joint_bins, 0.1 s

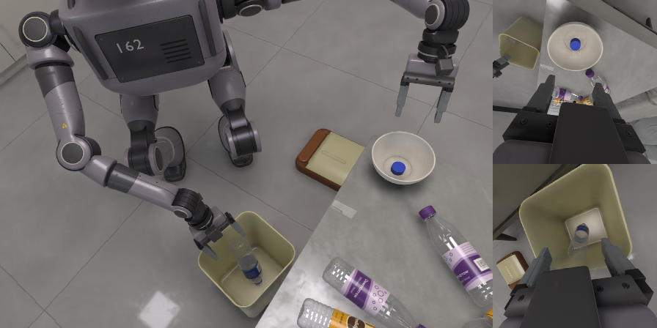R joints 56 1 -93 57 -125 45 -137, 492 58 336, 27 33 -90, 41 -89 -21, 92. L joints -32 86 46 88 99 -81 142, 418 558 669, 40 -18 -90, 52 85 6, 70. Torso joints 23. Camera 883 156 1346, -54 0 -84, 18 98 -11

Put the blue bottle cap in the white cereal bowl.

133 132 130 140 129 136 133 250 128 128 128 128 128 128 128 189 128
